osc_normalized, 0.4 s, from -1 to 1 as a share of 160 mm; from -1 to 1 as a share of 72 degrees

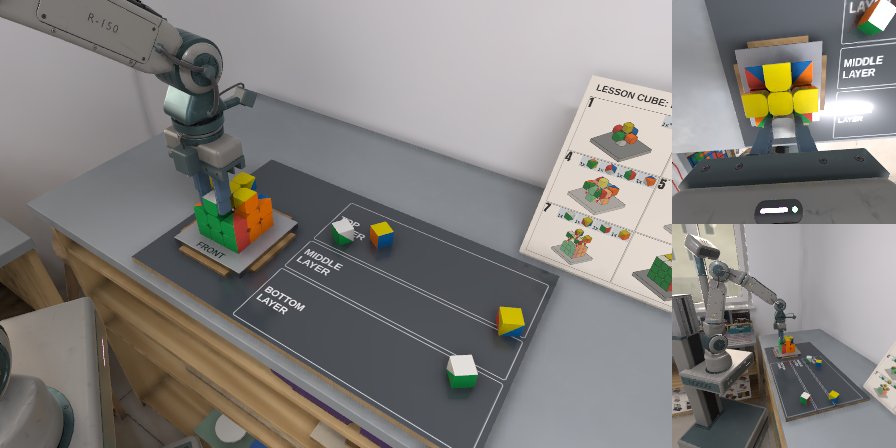R 390 213 890, 0 1 -100, 53 -85 0, 29. Camera 325 -404 1351, 31 70 -65, 92 -40 1

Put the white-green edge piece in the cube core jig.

[0.006, 0.000, -0.072, 0.000, 0.000, 0.000, 1.00]
